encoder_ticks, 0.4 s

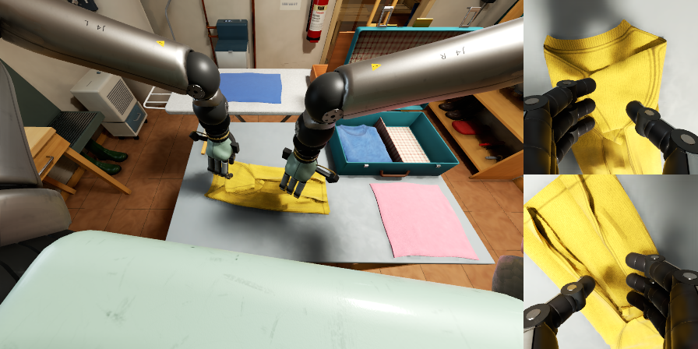R joints 114 19 -112 123 -67 11 36, 403 -59 92, 0 0 -100, -91 41 0, 32, tips 0 -26 145, 23 24 147, 0 24 147, -23 24 147. L joints 122 34 -126 124 -63 12 -19, 437 171 91, 0 1 -100, 97 -24 -1, 31, tips 0 25 145, 23 -24 147, 0 -24 147, -23 -24 147. Torso joints 705. Base. Head 8 58. Camera 123 10 577, 52 7 -85, 14 -99 0
3345,2269,772,3449,1291,2177,2457,32,0,-26,145,23,24,147,0,24,147,-23,24,147,3431,2434,620,3461,1336,2189,1832,31,0,25,145,23,-24,147,0,-24,147,-23,-24,147,705,0,0,2048,2139,2709

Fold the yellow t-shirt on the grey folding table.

3318,2180,818,3413,1274,2181,2681,34,0,-27,145,23,25,147,0,25,147,-23,25,147,3430,2447,606,3428,1334,2195,1626,34,0,27,145,23,-25,147,0,-25,147,-23,-24,147,705,0,0,2048,2139,2708
